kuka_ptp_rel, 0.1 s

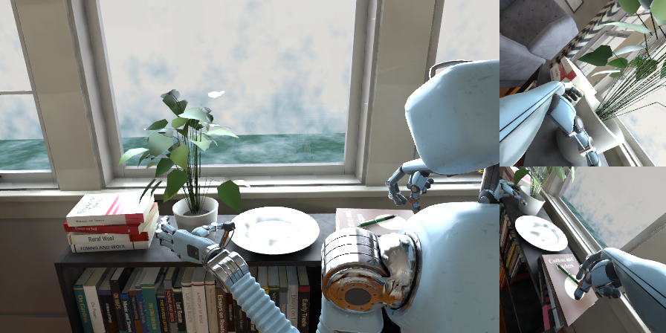R joints 79 54 -22 138 64 -100 51, 520 -37 164, -4 -2 -100, 86 52 -5, 26, tips 16 68 127, 25 110 128, 7 110 127, -9 63 72, -21 60 63. L joints 30 1 56 120 16 -39 68, 578 521 75, 98 -20 -7, -20 -98 0, 108, tips 16 -9 119, 25 -170 118, 7 -170 118, -12 -171 113, -28 -167 91. Torso joints 131. Camera -313 325 586, 93 4 -36, 3 -100 -3

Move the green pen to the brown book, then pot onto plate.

R: GRIP(26.2)
L: PTP_REL {A1 1.10, A2 -0.03, A3 -0.15, A4 -0.60, A5 -0.96, A6 0.01, A7 -0.05}
